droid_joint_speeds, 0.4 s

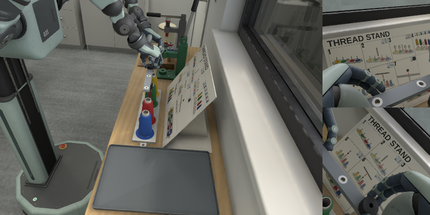R joints 139 5 37 114 22 8 5, 495 -4 1005, -4 18 -98, 98 20 -1, 20, tips 11 24 104, 20 57 105, 4 56 104, -9 34 50. L joints 122 58 37 121 6 9 -22, 495 130 992, -1 -71 -70, -100 1 0, 22, tips 12 -22 104, 20 -57 105, 6 -56 105, -8 -34 55. Torso joints 754. Base. Camera 558 -788 1430, -1 78 -62, 100 6 7

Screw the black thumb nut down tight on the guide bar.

[0.04, -0.55, 0.25, -0.19, 0.89, -0.36, 1.58, 0.76, -0.008, -0.048, 0.015, 0.004, 0.027, 0.007, 0.000, 0.023, 0.007, 0.000, 0.000, 0.002, 0.00, -0.02, 0.01, 0.00, 0.00, 0.01, 0.01, 0.72, 0.000, 0.000, 0.000, 0.000, 0.000, 0.000, 0.000, 0.000, 0.000, 0.000, 0.000, 0.000, 0.000, 0.000, 0.000, 0.000]
